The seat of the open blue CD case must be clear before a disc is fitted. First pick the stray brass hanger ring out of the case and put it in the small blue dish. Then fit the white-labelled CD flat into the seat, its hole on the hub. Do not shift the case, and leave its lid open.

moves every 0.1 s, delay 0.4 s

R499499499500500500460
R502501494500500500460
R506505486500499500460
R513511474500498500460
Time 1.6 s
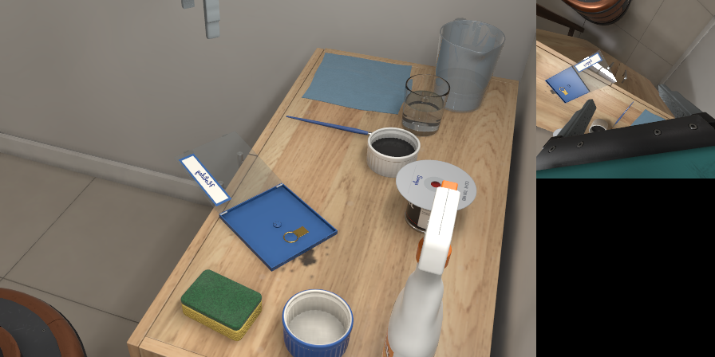C540 R473609480500600500460500592110

R520517462500497500465
R526521452500496500500
R529524445500496500500
R531526442500495500500
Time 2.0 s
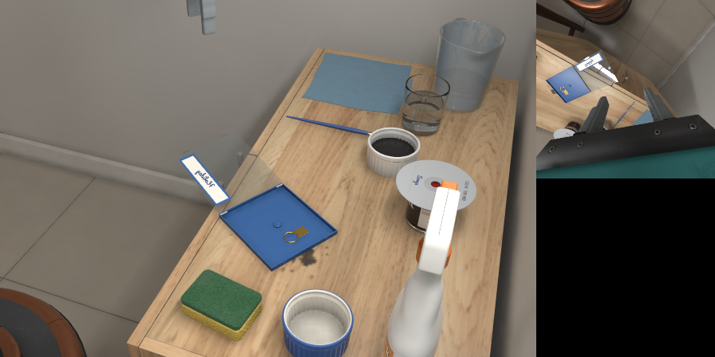C540 R474610477500600500459500591041

R531527441500495499500
R531529441500494499500
R531529442500494499500
R530531442499494499500
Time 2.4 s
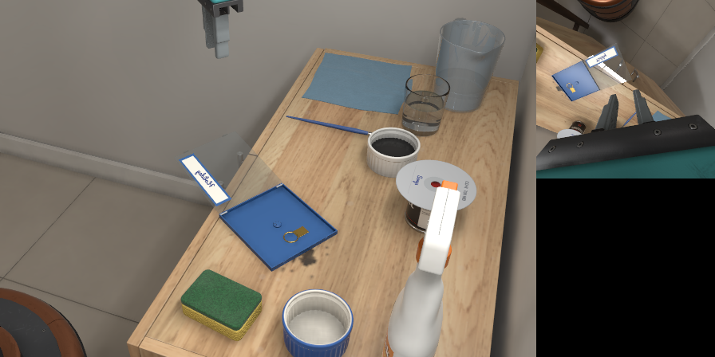C540 R482616464500600500456500590027

R530533443499494500500
R529536444499494500500
R529538446500494500500
R527541449500494499500
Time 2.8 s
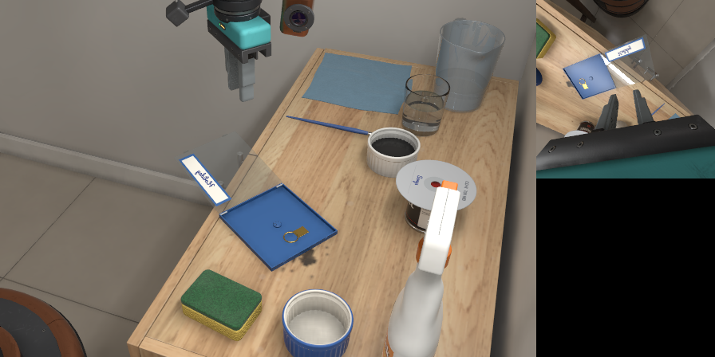C540 R491625447500600501451499587027

R526545452500495499500
R522549457499495499500
R519553464
R514549473
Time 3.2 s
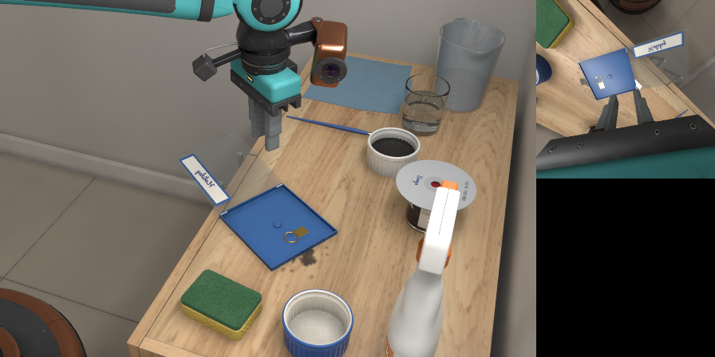C540 R501638428500600501445499583027

R508542483
R504528490
R501516496
hold
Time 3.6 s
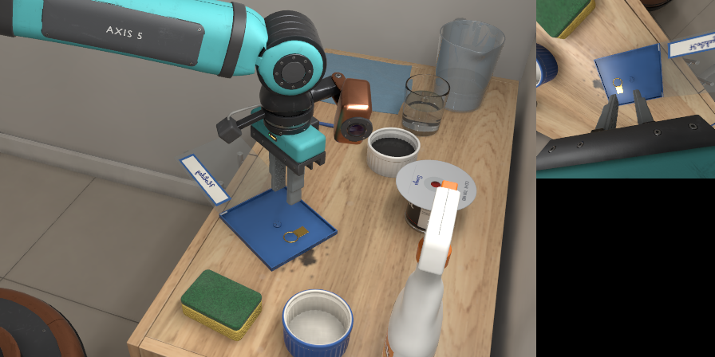C540 R507651417500600500442500581027

R499501500
hold
hold
hold
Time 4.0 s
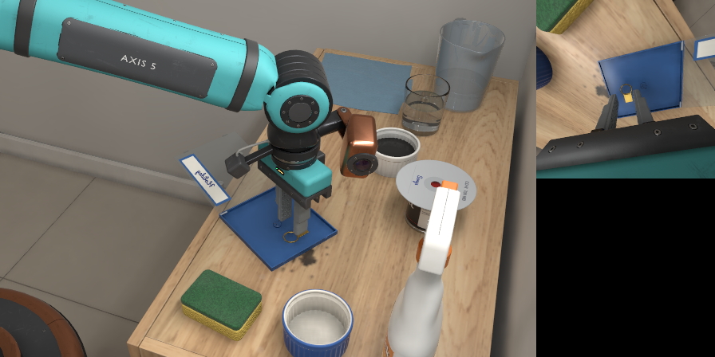C540 R508661414500600500441500581027

hold
hold
R498498501
R498497501
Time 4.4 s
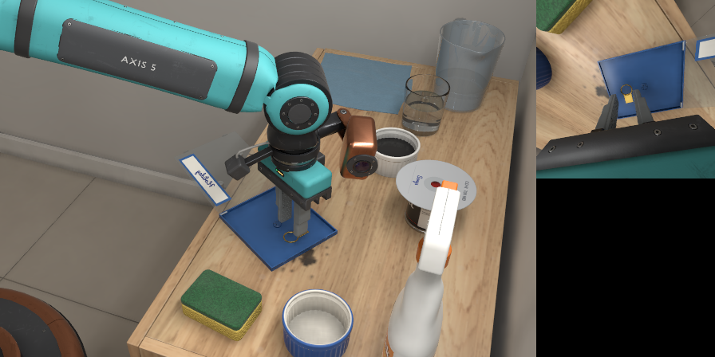C540 R508661413500600500441500581027

hold
hold
hold
hold
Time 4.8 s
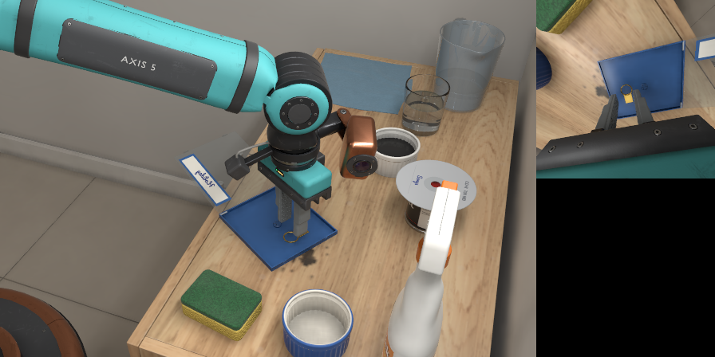C540 R508661414500600500441500581027

hold
hold
hold
hold
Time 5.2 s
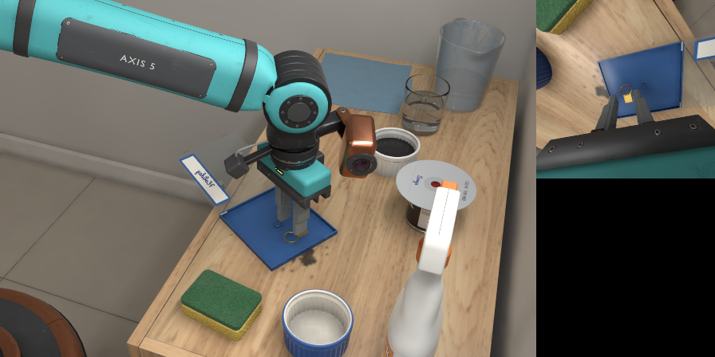C540 R508661414500600500441500581027

hold
R499505501
R498512501
R498517501
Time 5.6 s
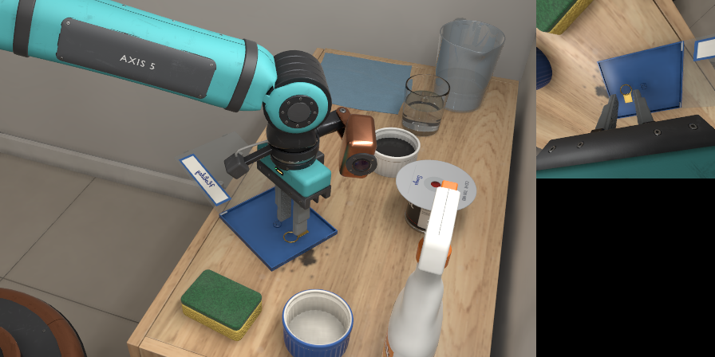C540 R508661414500600500441500581027

R498518501
R499515501
R499511500
hold
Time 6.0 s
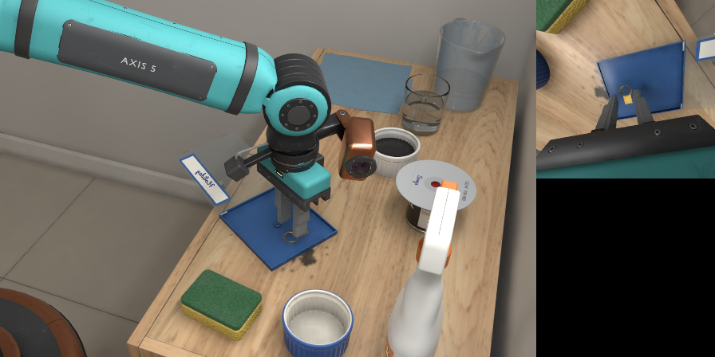C540 R508663414500600500441500581027

R499503500
hold
hold
R499500501500499500492
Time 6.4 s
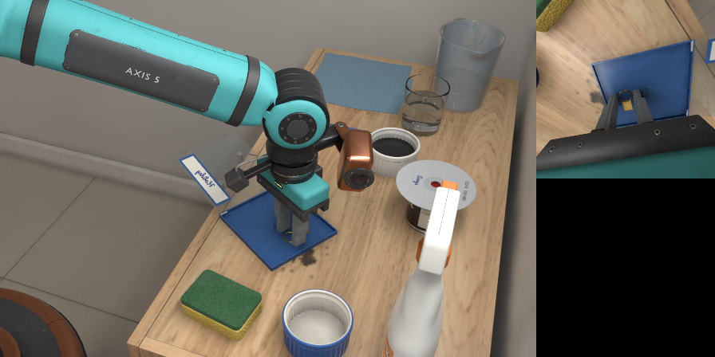C540 R508668414500600500441500581027

hold
hold
R499500500500500500500
hold
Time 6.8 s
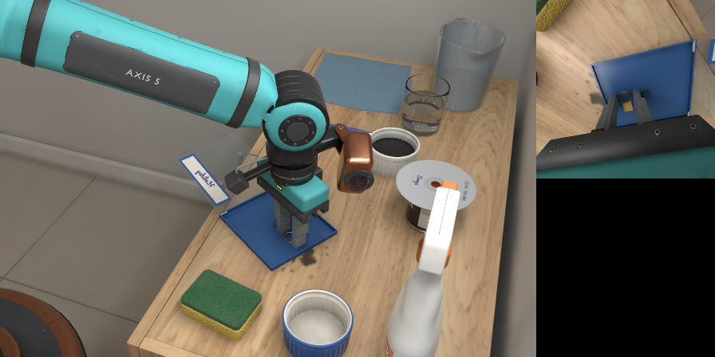C540 R508668414500600500441500581023

hold
R499490499500499500500
R499479497500496500500
R500467491499490500500
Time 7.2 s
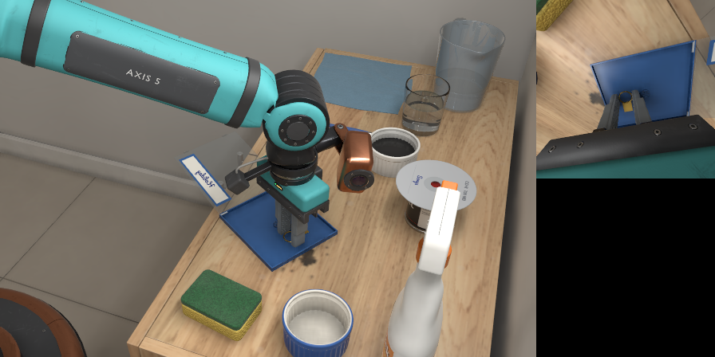C540 R508668414500600500441500581023

R501461483499484499500
R503463474498479499500
R504470468498477499500
R505477464498476499500
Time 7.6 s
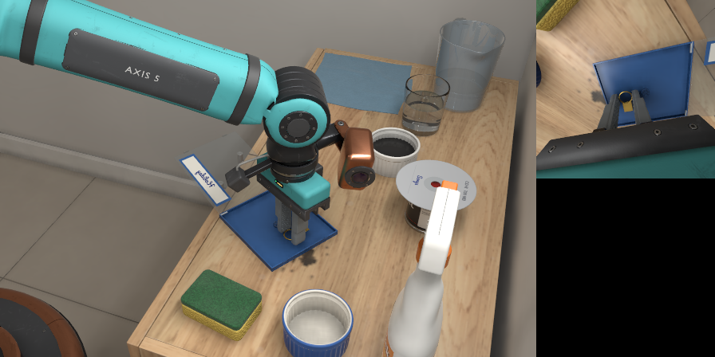C540 R508664413500600500438500579023

R504484462497475499500
R504488462497475498500
R505491461498475498500
R505494461498476498500
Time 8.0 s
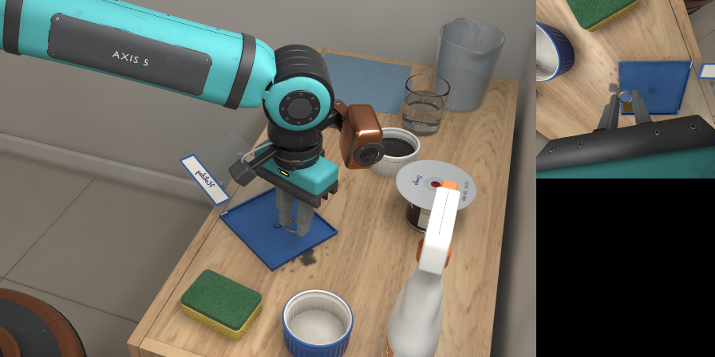C540 R509655406501600499424502565023

R505495461498476498500
R505496459498476498500
R505496457498476498500
R506497452498477498500
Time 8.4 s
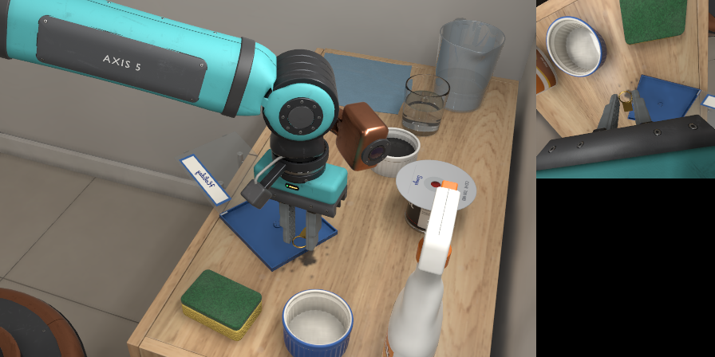C540 R511651393504600497409504541023

R507499450499479498500
R506502456499485498500
R504505465
R501505478
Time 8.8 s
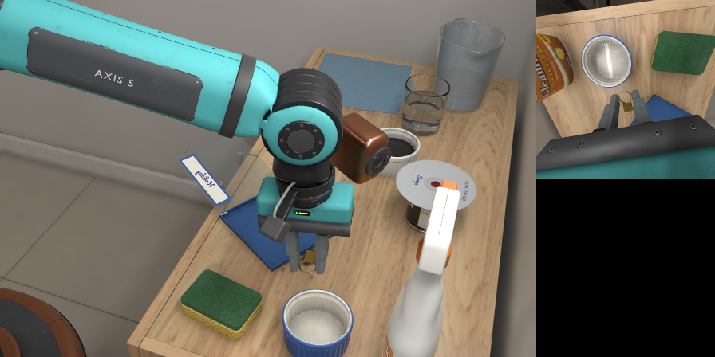C540 R512651382506600497402506520023

R500503489
hold
hold
hold
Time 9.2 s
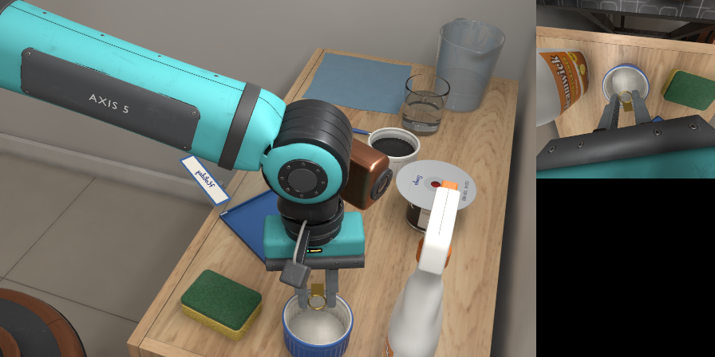C540 R514652369508600497400508504023

hold
hold
R499508501
R498518501
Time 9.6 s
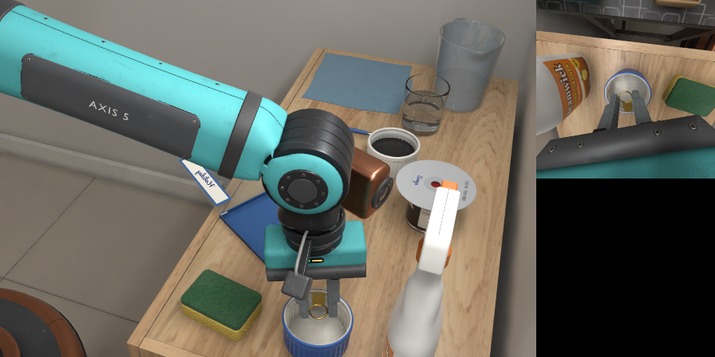C540 R514652367508600497400508503023

R498528501
R498532501
R499528500
R499522500
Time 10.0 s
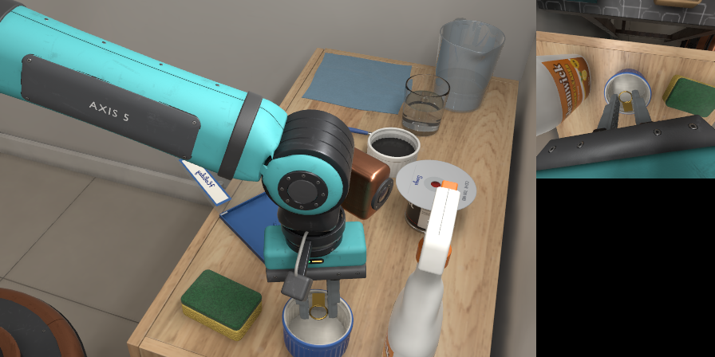C540 R514653367508600497400509504023

hold
R498506501500500500510
R499501501500500500507
hold
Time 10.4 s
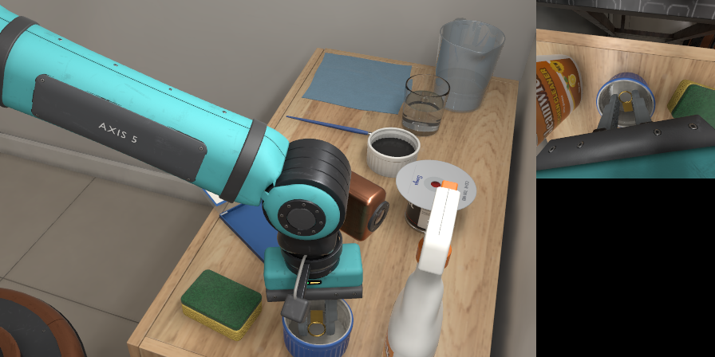C540 R514663367508600497400508504023

hold
hold
hold
R499487500
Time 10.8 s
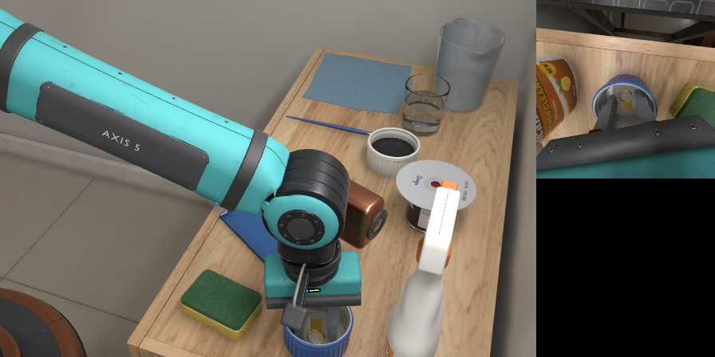C540 R514665367508600497400508504030

R499474500500500500496
R499454502
R498440504
R500430512500500498500
